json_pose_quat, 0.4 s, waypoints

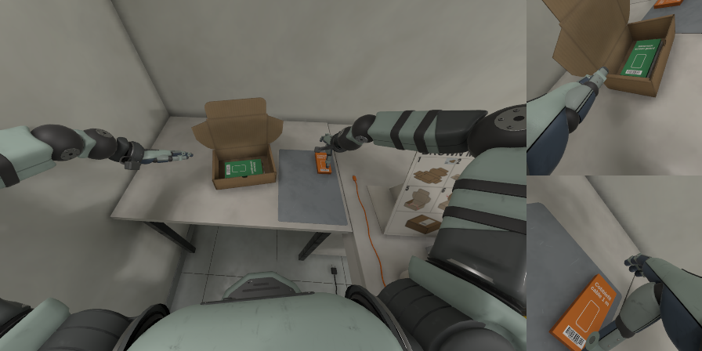R 587 -290 809, 0 0 -100, 99 -13 0, 81, tips 13 -31 89, 18 110 90, 3 111 91, -10 111 88. L 481 253 878, -25 -21 -94, -84 53 11, 24, tips 47 -87 62, 22 -120 81, 3 -128 86, -15 -121 82. Base. Head -5 54. Camera 127 -5 1338, 58 -5 -81, -8 -100 0
{"right": {"position": [0.587, -0.290, 0.809], "rotation": [0.001, -0.751, -0.661, -0.001], "gripper": 0.081, "thumb": [0.013, -0.031, 0.089], "index": [0.018, 0.110, 0.090], "middle": [0.003, 0.111, 0.091], "ring": [-0.010, 0.111, 0.088]}, "left": {"position": [0.481, 0.253, 0.878], "rotation": [0.164, 0.486, -0.858, 0.031], "gripper": 0.024, "thumb": [0.047, -0.087, 0.062], "index": [0.022, -0.120, 0.081], "middle": [0.003, -0.128, 0.086], "ring": [-0.015, -0.121, 0.082]}, "base": [0.000, 0.000, 0.000], "head": [-0.080, 0.948]}

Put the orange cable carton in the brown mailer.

{"right": {"position": [0.588, -0.291, 0.784]}, "left": {"index": [0.022, -0.121, 0.081]}}
